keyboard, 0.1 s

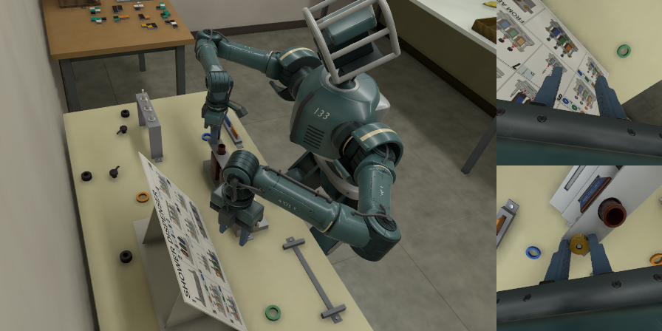R -27 851 1005, 0 100 0, -22 0 -98, 26. L 36 765 565, 0 100 0, 82 0 -58, 47. Base. Camera 995, 6 69 72, 100 -9 0

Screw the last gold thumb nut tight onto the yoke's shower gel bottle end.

R> e12 x26
